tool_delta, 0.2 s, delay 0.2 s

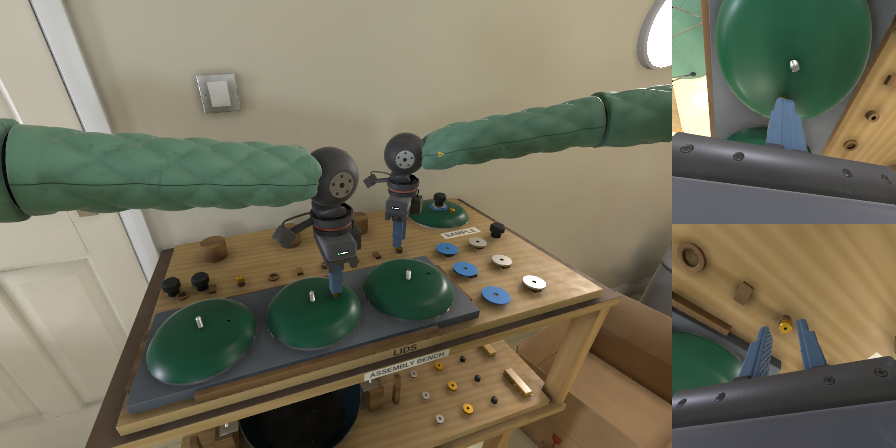R 137 393 647, 0 100 0, 40 0 91, 30. L -16 364 442, 0 100 1, -28 -1 96, 0. Base. Camera 455, -2 47 88, 100 4 0

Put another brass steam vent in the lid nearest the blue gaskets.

R499501510 L500499515501500500500 B500500500
